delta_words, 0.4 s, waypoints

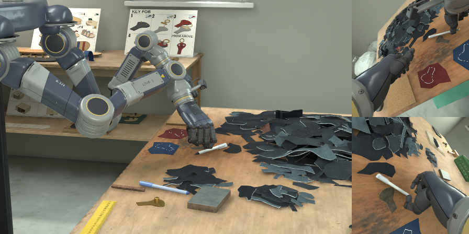R 74 515 1591, 0 100 0, 66 0 -75, 10, tips 18 29 106, 18 65 108, 6 43 74, -10 40 66, -22 39 59. L 10 440 1842, 0 100 0, -97 0 25, 0, tips 64 -96 80, 22 -62 92, 5 -63 97, -12 -58 92, -30 -53 80. Base. Camera 532, 0 25 97, 100 0 0

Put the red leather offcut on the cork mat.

R left 31 up 57 near 37 ccw 7 open 1t500500500i500500500m500500500r500500500l500500500 L right 0t500501500i500500500m500500500r500500500l499500500 B500500500
